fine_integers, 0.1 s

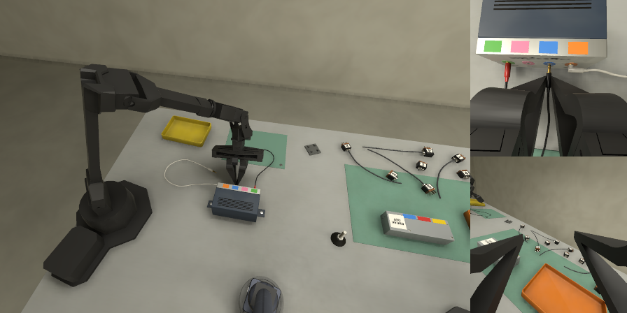R 297 -551 203, 78 63 -3, 60 -73 33, 66. L 279 168 33, -46 -17 -87, -19 98 -9, 6. Camera -90 28 659, 57 23 -79, 37 -93 0
29721,-55065,20327,-18323,-10247,-20101,6600,27922,16753,3285,2172,-26332,1853,555

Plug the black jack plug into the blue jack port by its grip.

29728,-55055,20324,-18335,-10257,-20097,6600,27638,16688,3290,2184,-26271,1866,0
